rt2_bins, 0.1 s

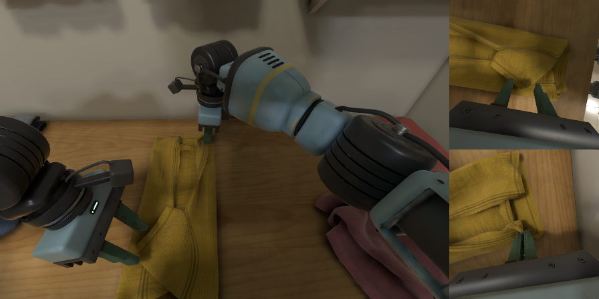R 650 45 27, 6 13 -99, 100 -1 6, 4. L 365 145 57, 0 -38 -93, -100 -1 0, 43. Base. Head 0 45. Camera 228 0 404, 71 0 -71, 0 -100 0

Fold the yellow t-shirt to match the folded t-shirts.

0 128 128 128 128 129 128 233 132 128 131 129 127 128 156 128 128 128 128 128
